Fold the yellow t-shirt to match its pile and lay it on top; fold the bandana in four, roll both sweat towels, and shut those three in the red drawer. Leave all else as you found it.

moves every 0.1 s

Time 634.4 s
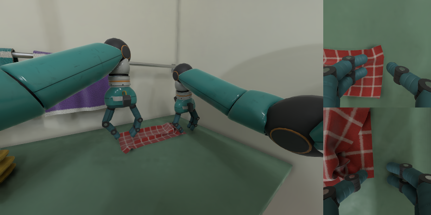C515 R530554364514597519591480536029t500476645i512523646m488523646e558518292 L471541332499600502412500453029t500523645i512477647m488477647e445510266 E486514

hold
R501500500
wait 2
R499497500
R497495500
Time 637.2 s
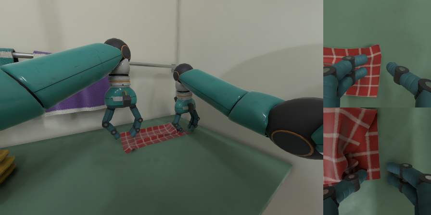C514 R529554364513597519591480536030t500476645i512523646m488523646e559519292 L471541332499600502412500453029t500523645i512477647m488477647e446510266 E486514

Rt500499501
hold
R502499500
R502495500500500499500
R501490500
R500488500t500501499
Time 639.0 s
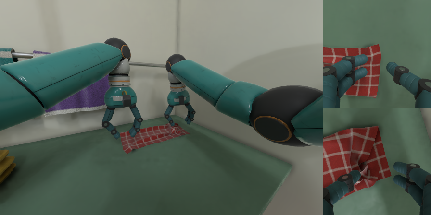C515 R522547365513597520598485512051t500465645i512533646m488534646e552515293 L471541332499600502412500453029t500523645i512477647m488477647e445510266 E486514

R487499502503514504500
R488499502503515504500
R490499502503515505500
R492500501503514505500
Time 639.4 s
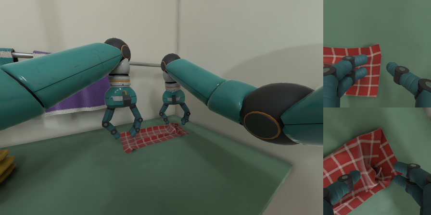C515 R517546366511597522599491490052t500465645i512534646m488534646e547514293 L471541332499600502412500453029t500523645i512477647m488477647e445510266 E486514

R496503501502512503500e498501500
R498506500501510502500
R500510500
R500512500501501501500
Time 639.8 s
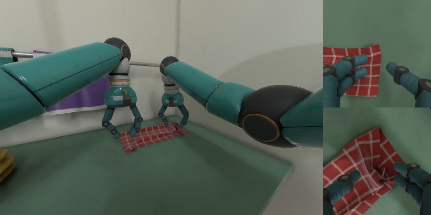C515 R516549366511597522597494478052t500465645i512534646m488534646e546514292 L471541332499600502412500453029t500523645i512477647m488477647e445510266 E486514

R500509500
hold
hold
hold
R500503500
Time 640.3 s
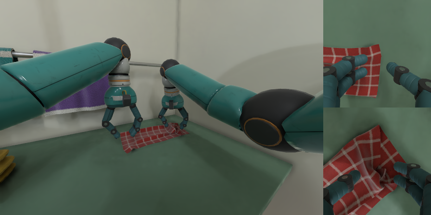C515 R516551366510597523597495478052t500465645i512534646m488534646e546516292 L471541332499600502412500453029t500523645i512477647m488477647e445510266 E486514

R500506500
R500507500
R500506500
R500506500
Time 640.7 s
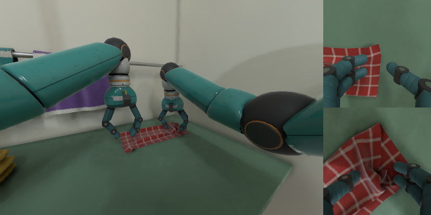C515 R516554366510597523597495478052t500465645i512534646m488534646e546517291 L471541332499600502412500453029t500523645i512477647m488477647e445510266 E486514

R500506500
R500504500
hold
hold
R501500500t500496500i500505500m500505500
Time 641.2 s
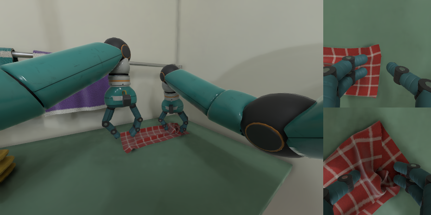C515 R516555366510597523597495478052t500465645i512534646m488534646e546517291 L471541332499600502412500453029t500523645i512477647m488477647e445510266 E486514

R503500500t500487500i500513500m500513500
R504500499t500484500i500516500m500517500
R503500499
R503501499t500493500
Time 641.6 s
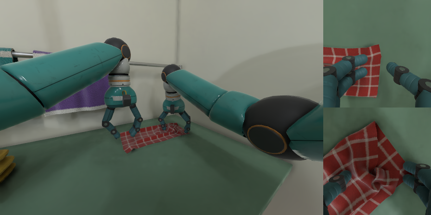C515 R517555366510597523597495478083t500450645i512549647m488550646e547518291 L471541332499600502412500453029t500523645i512477647m488477647e445510266 E486514

R503501499i500503500m500502500
R503500499
R503500500
R503500500
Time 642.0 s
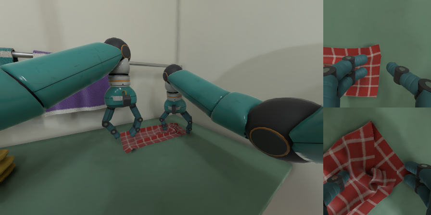C515 R519555365510597523597495478086t500448646i512551647m488551646e548519290 L471541332499600502412500453029t500523645i512477647m488477647e445510266 E486514

R503501499
R503501499
R504500499t500501500
hold
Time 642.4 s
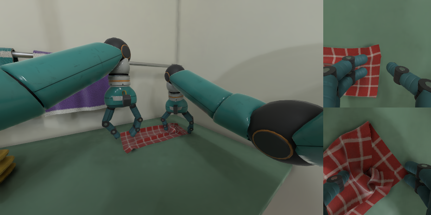C515 R520555365510597523597495478087t500447645i512551647m488551646e549520290 L471541332499600502412500453029t500523645i512477647m488477647e445510266 E486514

hold
hold
R500497500
R500494500
R500492501
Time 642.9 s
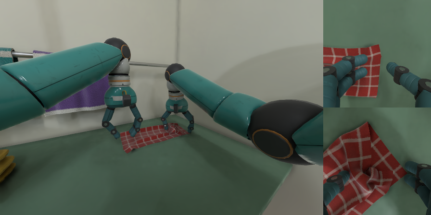C515 R520554365510597523597495478086t500448645i512551647m488551646e549519290 L471541332499600501412500453029t500523645i512477647m488477647e445510266 E486514

R500493500
R500496500
hold
R500500500
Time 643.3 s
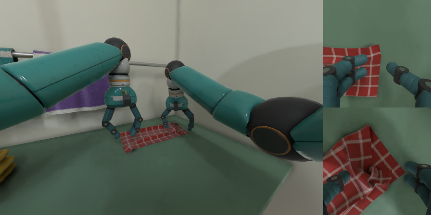C515 R520552365510597523597495478086t500448645i512551647m488551646e549519291 L471541332499600502412500453029t500523645i512477647m488477647e445510266 E486514

hold
Rt500504500i500496500m500495500
R499500501500501500500t500512500i500488500m500487500
R498500502500503500500i500488500
R498500502500503501500t500508500i500495500m500495500
R498501501500502501500t500504500i500495500m500496500
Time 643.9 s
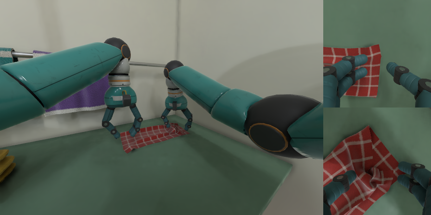C515 R519552366511597522597495475064t500459646i512540647m488540646e548518291 L471541332499600502412500453029t500523645i512477647m488477647e445510266 E486514

R498501502500502500500t500498500i500494500m500494500
R497500502500503500500t500504499i500489499m500489499
R497499502500503501500t500503500i500498500m500499500
R498500502501503501500t500502500i500502500
